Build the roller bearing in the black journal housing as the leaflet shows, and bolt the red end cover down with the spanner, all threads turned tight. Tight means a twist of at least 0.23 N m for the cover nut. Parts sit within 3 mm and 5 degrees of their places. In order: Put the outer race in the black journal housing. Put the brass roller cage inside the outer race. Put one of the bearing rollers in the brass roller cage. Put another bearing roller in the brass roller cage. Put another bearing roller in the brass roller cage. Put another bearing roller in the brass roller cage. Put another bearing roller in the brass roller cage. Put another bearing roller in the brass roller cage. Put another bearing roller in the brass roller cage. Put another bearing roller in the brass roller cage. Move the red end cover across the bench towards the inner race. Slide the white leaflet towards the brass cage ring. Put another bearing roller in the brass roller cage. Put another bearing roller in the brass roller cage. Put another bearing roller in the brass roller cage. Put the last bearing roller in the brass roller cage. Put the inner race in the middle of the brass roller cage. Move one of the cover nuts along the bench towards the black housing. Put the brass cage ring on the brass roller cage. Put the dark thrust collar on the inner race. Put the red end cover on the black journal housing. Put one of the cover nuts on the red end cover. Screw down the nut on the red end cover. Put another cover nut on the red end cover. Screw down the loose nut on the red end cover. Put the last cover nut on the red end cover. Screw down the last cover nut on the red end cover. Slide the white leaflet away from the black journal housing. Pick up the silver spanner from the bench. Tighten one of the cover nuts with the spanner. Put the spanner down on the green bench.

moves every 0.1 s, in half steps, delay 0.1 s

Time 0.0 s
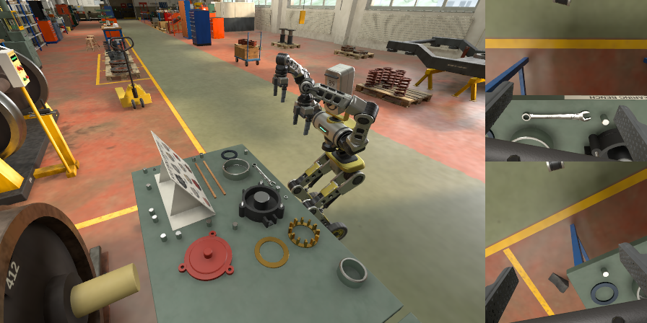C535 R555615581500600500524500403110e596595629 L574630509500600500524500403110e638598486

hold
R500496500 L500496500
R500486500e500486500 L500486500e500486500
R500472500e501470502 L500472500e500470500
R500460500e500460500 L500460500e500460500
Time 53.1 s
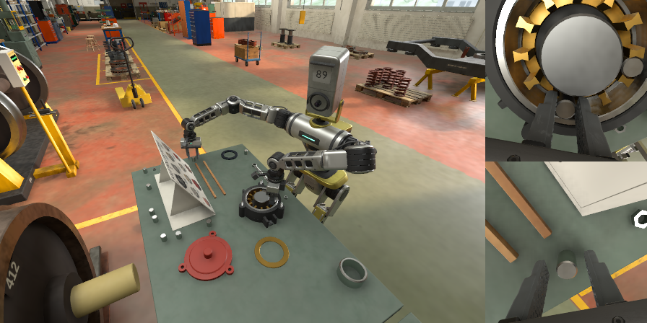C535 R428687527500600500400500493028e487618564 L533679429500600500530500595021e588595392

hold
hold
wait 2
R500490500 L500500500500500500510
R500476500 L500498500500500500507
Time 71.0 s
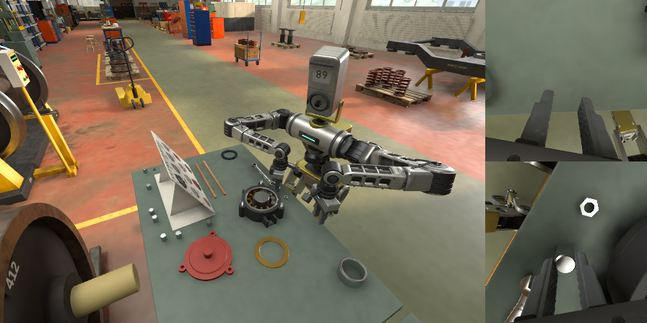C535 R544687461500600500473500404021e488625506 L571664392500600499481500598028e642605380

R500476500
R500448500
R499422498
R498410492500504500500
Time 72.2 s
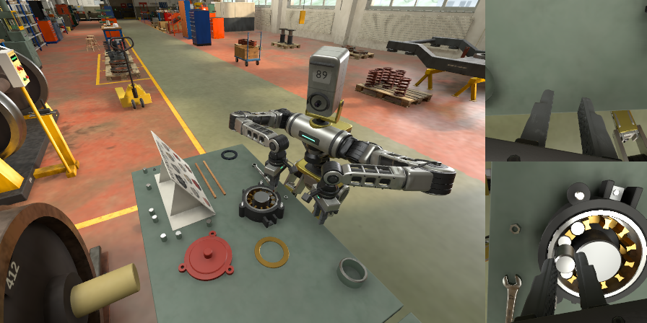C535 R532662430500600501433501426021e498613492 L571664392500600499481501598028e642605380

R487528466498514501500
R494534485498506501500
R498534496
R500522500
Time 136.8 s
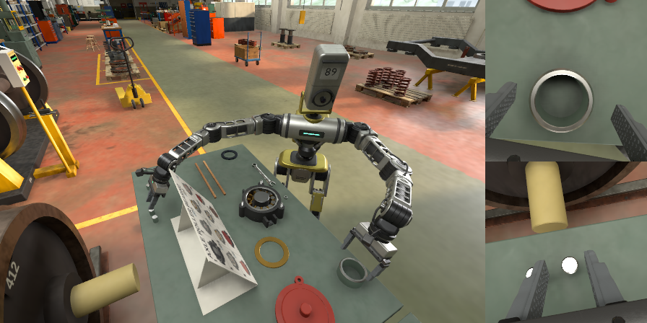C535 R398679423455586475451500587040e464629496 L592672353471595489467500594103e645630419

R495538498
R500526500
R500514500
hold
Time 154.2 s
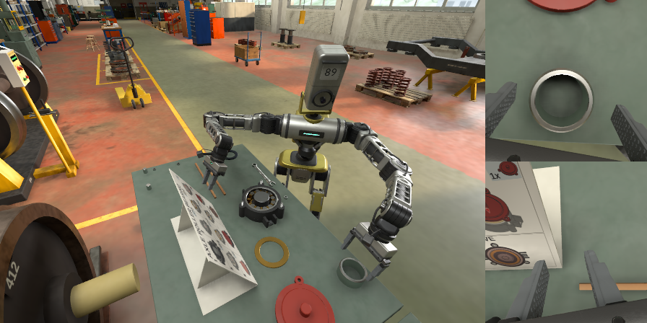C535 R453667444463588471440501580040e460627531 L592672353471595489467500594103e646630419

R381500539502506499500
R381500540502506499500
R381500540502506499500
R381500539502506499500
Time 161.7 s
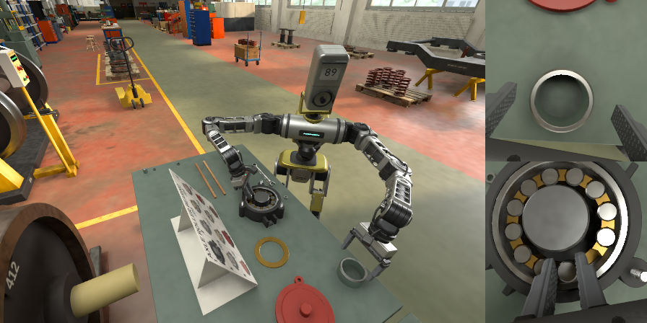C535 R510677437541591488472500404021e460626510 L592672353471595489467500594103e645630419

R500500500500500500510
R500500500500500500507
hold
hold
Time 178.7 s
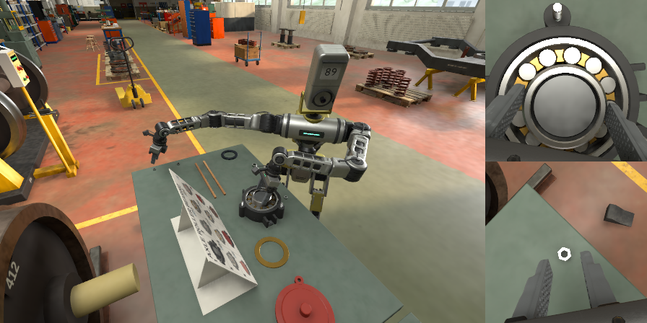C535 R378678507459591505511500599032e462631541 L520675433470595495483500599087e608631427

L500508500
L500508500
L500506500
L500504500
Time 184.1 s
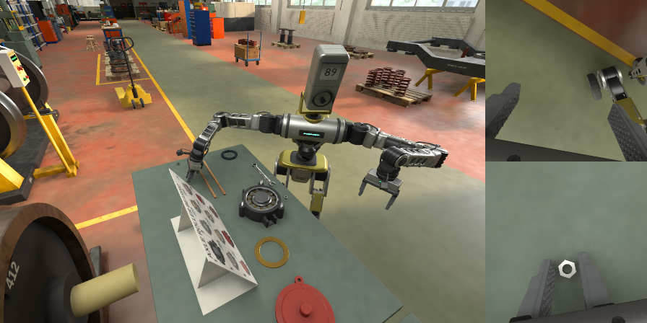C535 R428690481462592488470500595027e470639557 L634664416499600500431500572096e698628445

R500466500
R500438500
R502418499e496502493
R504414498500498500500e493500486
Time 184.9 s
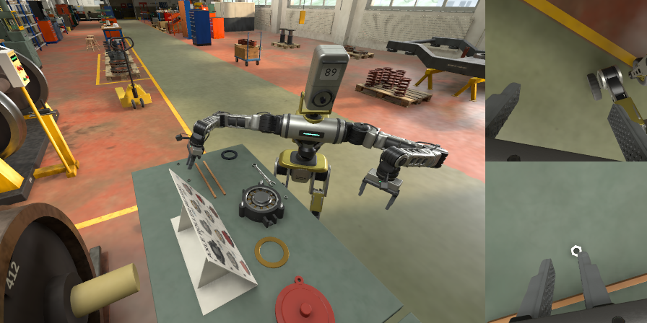C535 R436667477465593487459498591027e467637553 L634664416500600500431500572096e698628445

R610496451516462492500e478474453
R617496447517460489500e476470445
R619498448516460487500
R619496448515460486500
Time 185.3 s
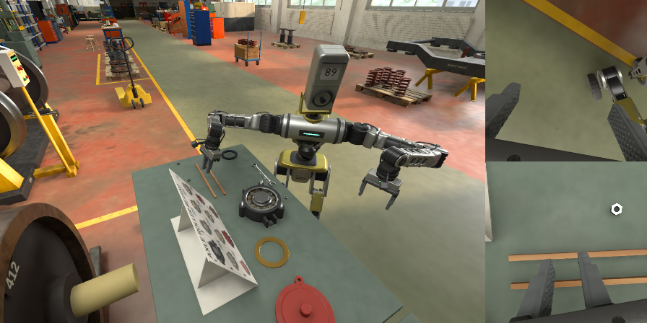C535 R462665466475596490434491575027e462630541 L634664416500600500431500572096e698628445

R622498449516460483500
R621496447513460482500
R618496449512462480500
R612496452511464478500
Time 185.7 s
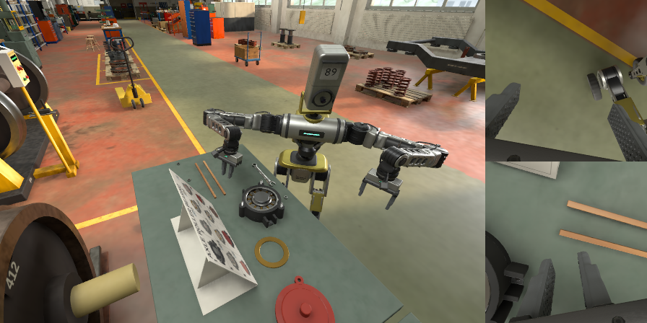C535 R488665455489599495414493551027e460620521 L634664416500600500431500572096e698628445

R594498459509470482500
R564498472507480487500e508478446
R537498484503490492500e506484472
R514500493500496496500
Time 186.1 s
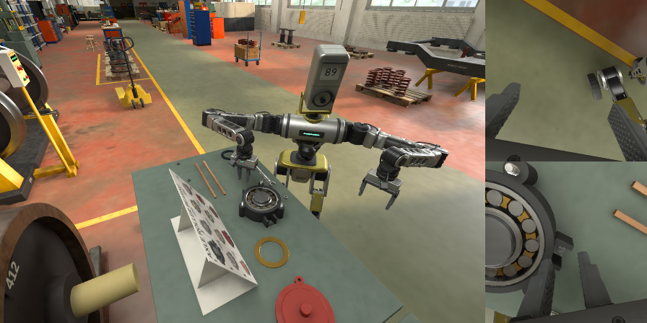C535 R503664449499600500407499536027e461614508 L634664416500600500431500572096e698628445

hold
hold
hold
B497500501
B489500504
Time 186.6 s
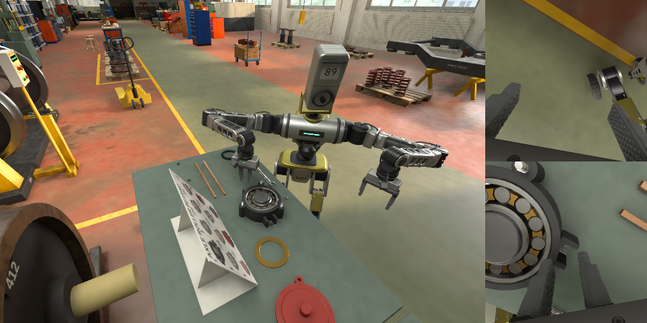C535 R503664449500600500406500535027e462614508 L634664416499600500431500572096e698628445

B476500510
B463500515
B452499520
B445499523
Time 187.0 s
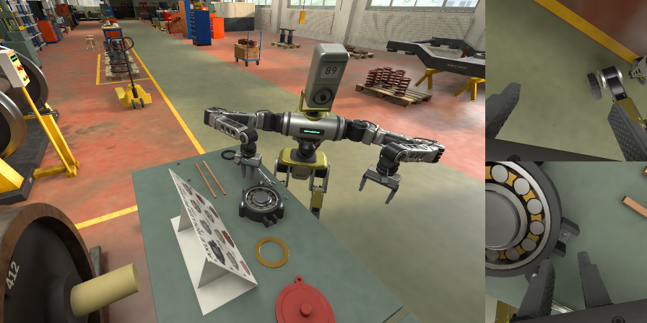C535 R509664458500600500405500532027e466614517 L641664429500600500428499570096e704628465

R501498502 B440498525
B439498525
R500500500 B440499524
B445499523
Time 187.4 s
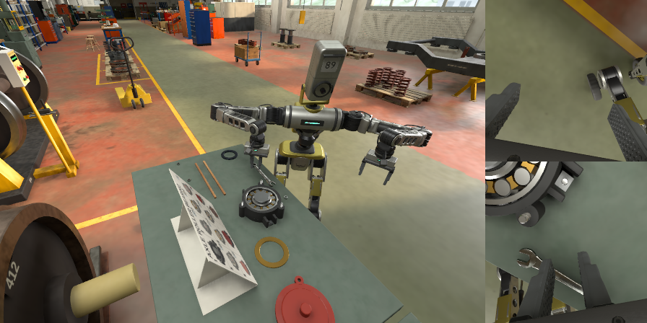C535 R519664478500600500403500525027e472614533 L653664459499600500423500564096e714628500

B452499520
B462499516
B474500511
B487500505
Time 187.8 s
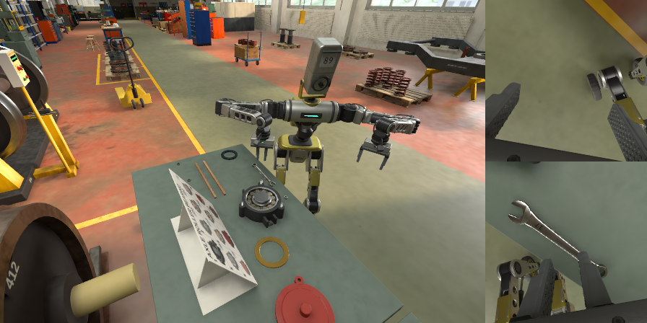C535 R526664493500600500402500519027e475614544 L660664483499600500420500560096e718628523

B501500503
B515500506
B528500511
B540501517
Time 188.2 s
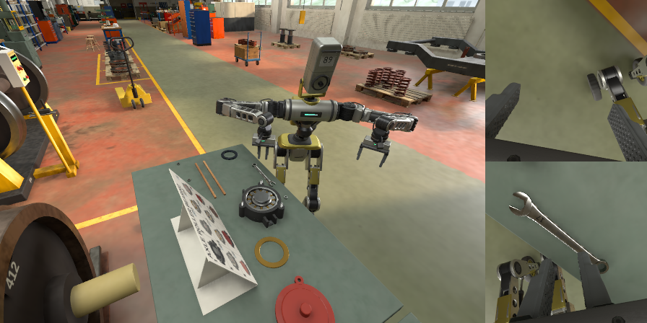C535 R527664490500600500401500517027e475614537 L662664481499600500419500558096e719628520

B549501522
B556501525
B560501526
B560502526
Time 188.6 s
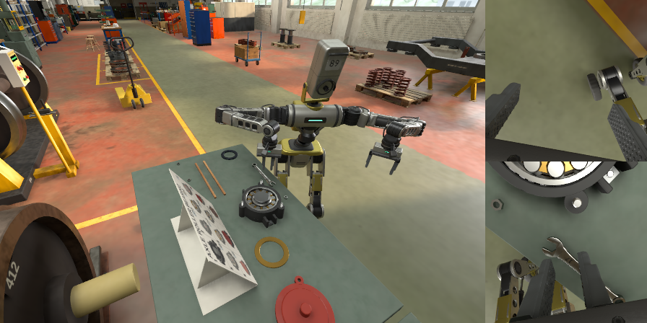C535 R533664462500600500401500510027e478614504 L668664463499600500415500553096e722628505

B557502525
B551501522
B543500518
B532500514
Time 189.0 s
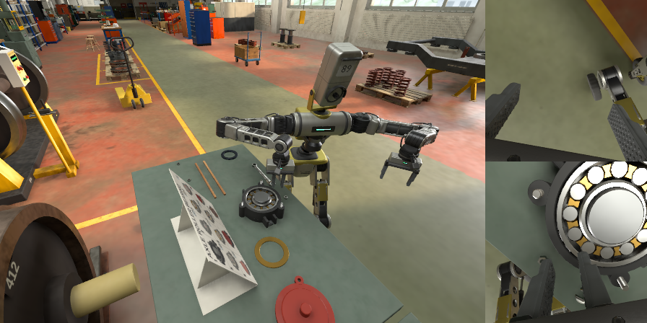C535 R541664433500600500400500503027e482614472 L675664443499600500411499546096e726628491

R499498503 B518501508
hold
B501500494
B502499484
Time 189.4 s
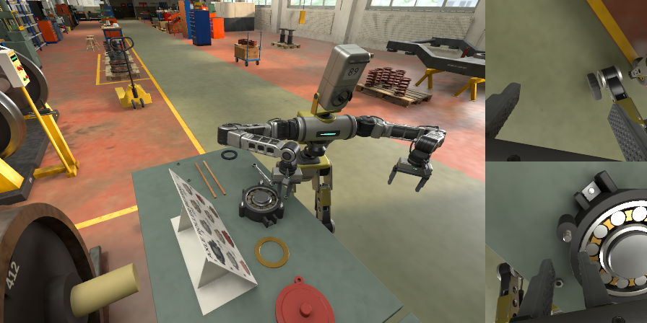C535 R543664425500600500400500501027e484614467 L678664438499600500411499545096e727628487

B505500475
L498500496 B508500466
B510500457
R498502501 B511499449
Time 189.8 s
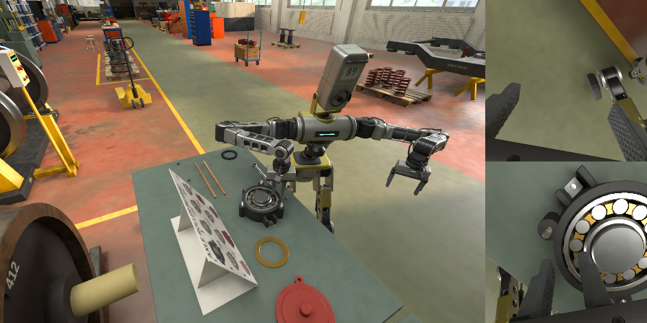C535 R535664428500600500401500510027e479614476 L670664429499600500415499552096e723628471

L498500501 B512499443
R498500501 L498500501 B513499437
B515499431
B516499426
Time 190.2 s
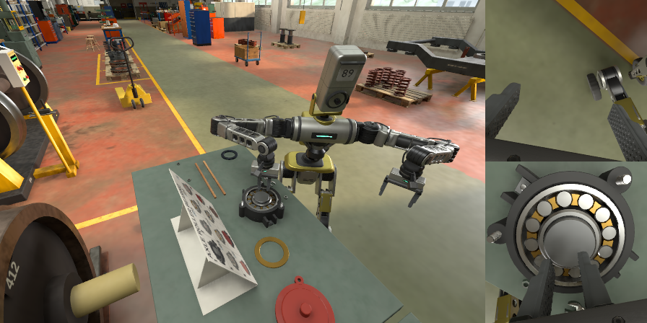C535 R519664437500600500404500528027e472615495 L652664413499600500426499567096e711628442

B516499423
B515499422
B516499421
B516499421
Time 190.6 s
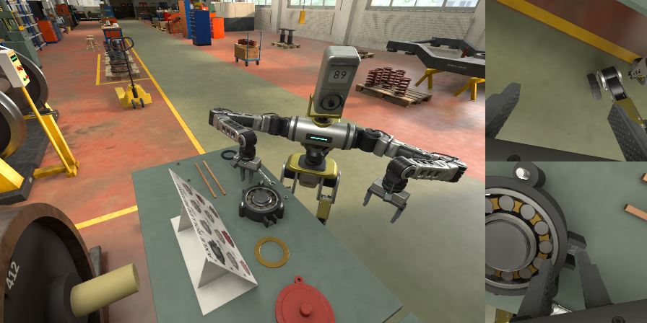C535 R501664451500600500413500550027e469615519 L624664397500600500444499583096e689628411

B516499423
B515499426
B514499429
B514499434
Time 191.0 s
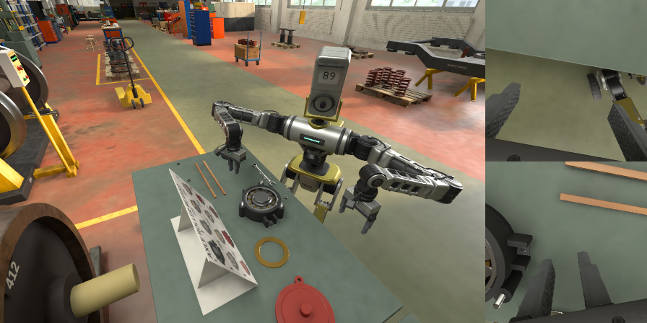C535 R487664470500600500427500569027e472615543 L594664388500600501465499594096e661628387

B513499440
B511499447
B509500455
B507500463
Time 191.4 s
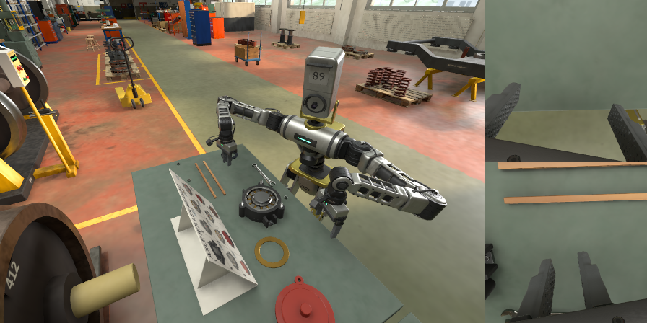C535 R480664486500600500441500581027e478615559 L571664386500600501482499598096e638628374

L502500499 B506500471
B504500481
B502500491
R501500497 L502500499
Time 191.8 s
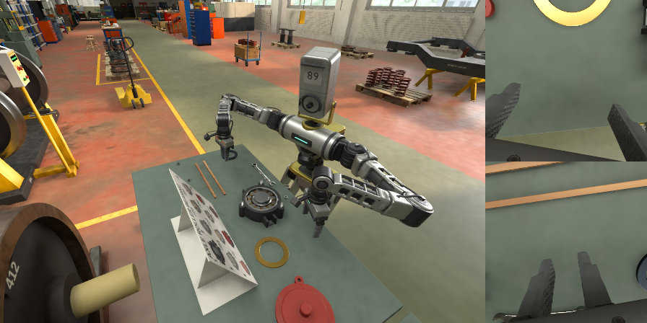C535 R478664493500600500447500585027e481615565 L561664386500600500490500599096e629628370

hold
hold
hold
R500502509500498500540 L492502502500502500460
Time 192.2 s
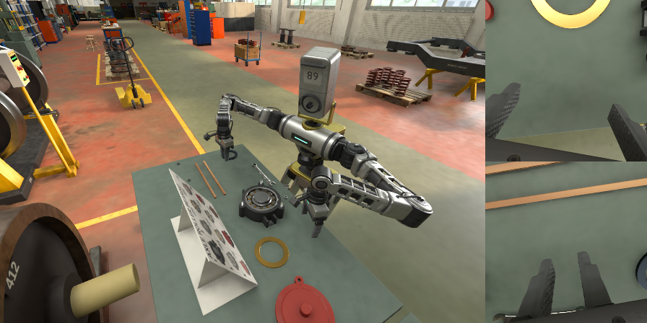C535 R478664492500600500447500585027e480614564 L561664386500600500490500599096e629628371

R501506520500496500540 L481508503500506500460
R500514549500488500540 L454518506500516500460
R502520578500482500540 L424526510500526500476
R501528603500478500531 L402534514500532500500
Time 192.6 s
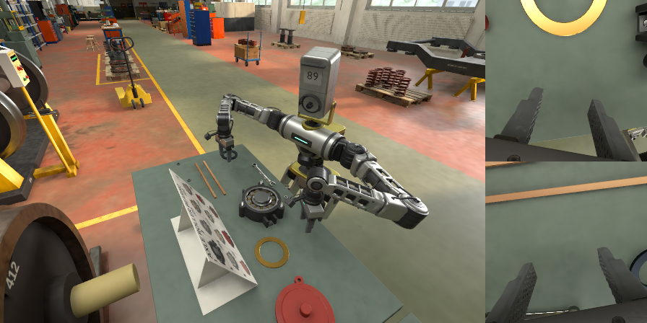C535 R478666500500600500442500581094e486619574 L553667387500600501498499600036e619630369

R503532615500474500500 L391538515498534501500
R503532620500472500500 L402536514498532501500
R504530617502472499500 L423528512498526501500
R505528601502476499500e593550554 L454516508498516501500
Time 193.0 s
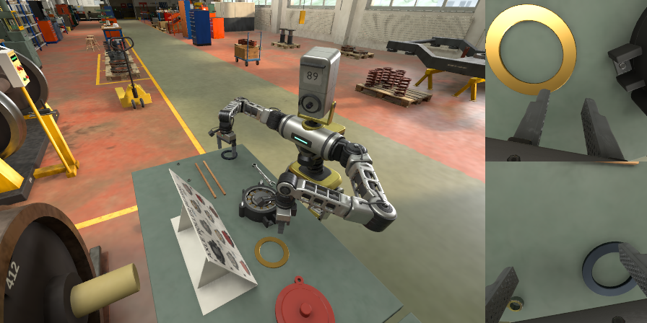C535 R478673526500600499427500568110e506632594 L532675390501600500522500597035e598633371

R503522581502480499500e577544537 L480508501
R501512551502488499500e545524517
R498506523
R498502505500498500500 L500500500
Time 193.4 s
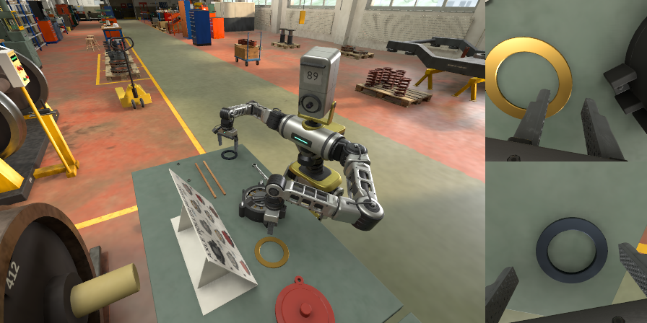C535 R479677541500600500419501559110e518638599 L528676391500600499527500596035e596634372

hold
R500500500
R500500500
hold
L504506498
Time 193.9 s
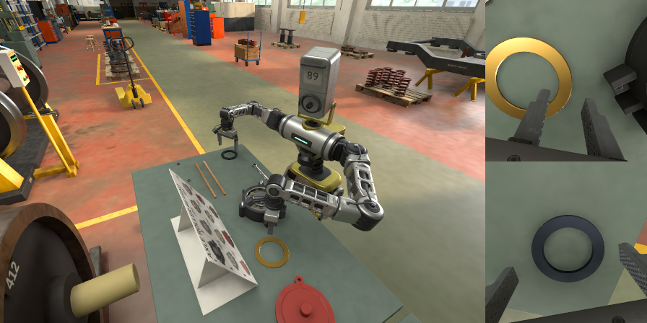C535 R479677541500600499419501558110e518638599 L527676391500600499527501596035e596634372

L510516497502502499500
L516534496
L518550495
L514558497
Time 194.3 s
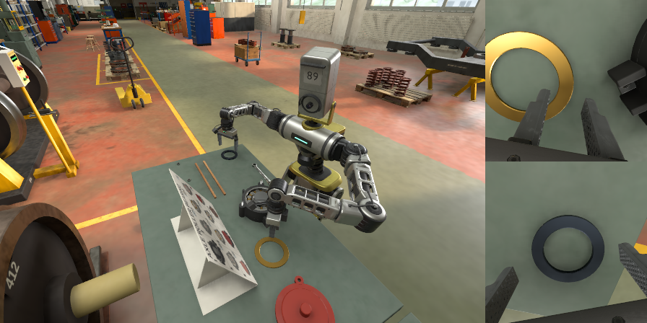C535 R479677541500600499419501558110e518638599 L530683390501600500528500596035e599637371

L506554499
L502538499
L499522498
hold
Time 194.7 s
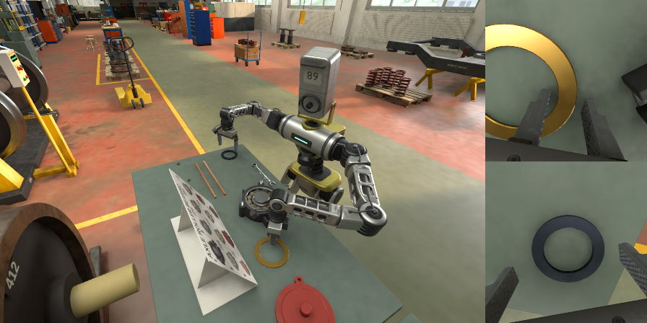C535 R479677541500600499419501558110e518638599 L531692390500600500528500596035e601640371

L500502500500500500477
hold
hold
hold
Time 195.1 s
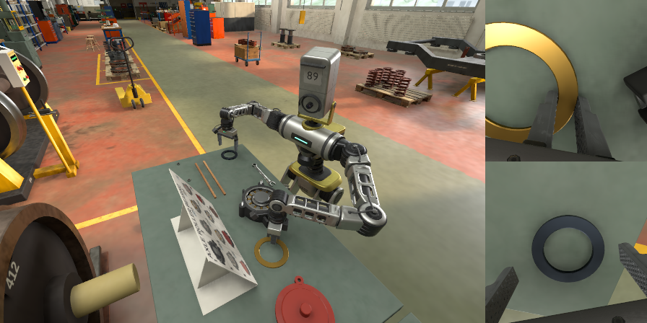C535 R479677541500600499419501558110e518638599 L531692390501600500528500596020e601640372

L500498500
L500492500
L500478500500500500504
L500446500
L498418501
L497404508
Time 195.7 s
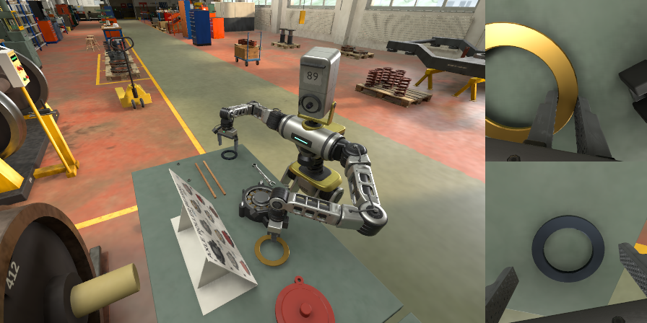C535 R479677541500600500419501558110e518638599 L531684390501600501528499596020e600636371

L498410521
L495438552e477468503
L492468581e467462506
L488488605e452470516
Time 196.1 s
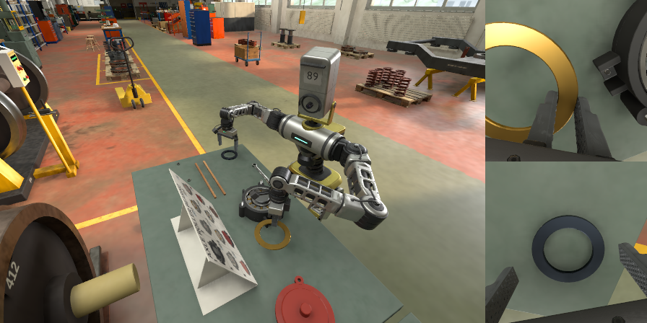C535 R479677541500600500419501558110e518638599 L530668398500600501528499596020e594628372

L488496621e437486521
L488500625
L487498624
L489498618
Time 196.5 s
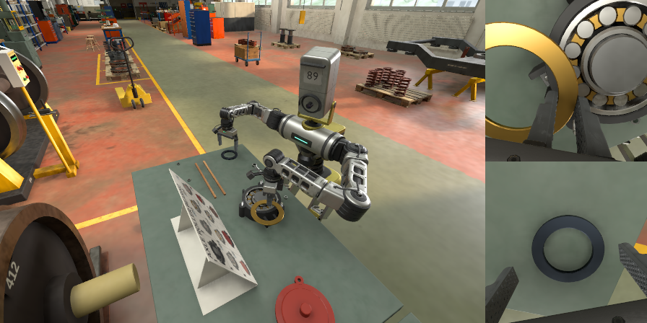C535 R479677541500600500419501558110e518638599 L528668424501600500528499596020e578626378

L490498608
L492502581
L493508548
L498518521
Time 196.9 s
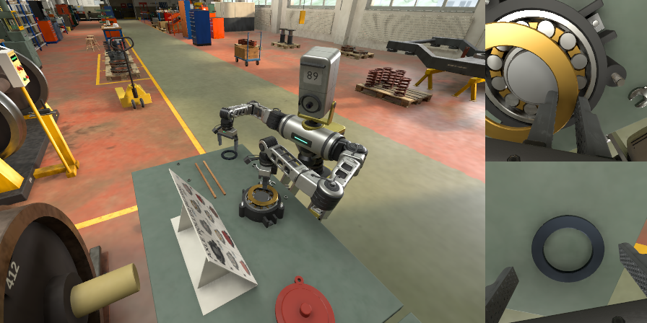C535 R478677541500600499419501558110e518638599 L526668445501600500528499596020e566626387

L501524506
L500516500
L499506498
L500500500498500501500
